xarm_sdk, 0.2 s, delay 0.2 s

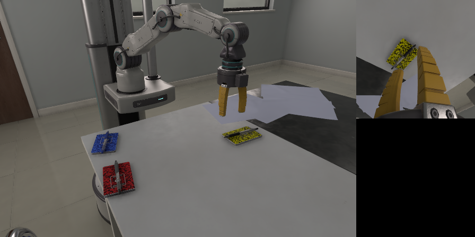R 597 150 851, 0 0 -100, -63 -78 0, 62. Camera 1113 -353 1173, -77 45 -44, 52 85 -3
arm.set_servo_cartesian([597.5, 149.7, 851.4, 179.9, 0.0, -39.0])
arm.set_gripper_position(521)

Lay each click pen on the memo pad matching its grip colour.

arm.set_servo_cartesian([558.6, 138.8, 890.4, 179.8, 0.0, -39.0])
arm.set_gripper_position(513)
